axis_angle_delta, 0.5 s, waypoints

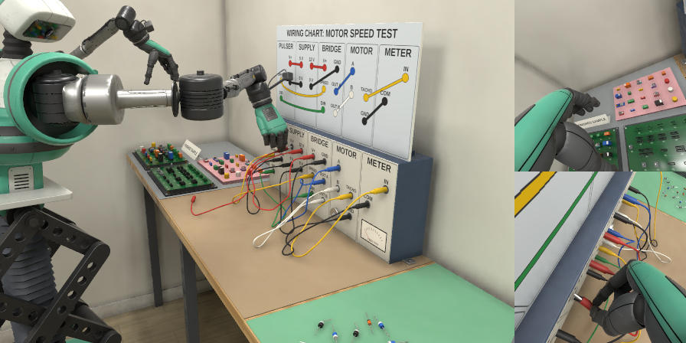R 622 -321 175, 38 21 -90, -32 -88 -34, 0, tips 15 39 123, 16 53 125, 6 44 64, -10 42 58, -22 41 52. L 511 113 354, 0 0 -100, -100 0 0, 96, tips 15 12 123, 21 -106 124, 4 -106 125, -13 -107 122, -28 -104 102. Base. Camera -320 -1164 510, 67 67 -31, 70 -71 -1

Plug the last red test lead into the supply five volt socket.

right position: 0.1 -0.1 -0.1; rotation: -0.21 -0.82 -0.52 1.4; thumb: 0.1 0.1 0.0; index: 0.0 -0.2 0.0; middle: 0.0 0.0 0.2; ring: 0.0 0.0 0.1; little: 0.1 0.0 0.1
left position: 0.1 0.0 0.0
base: 0.0 0.0 0.0
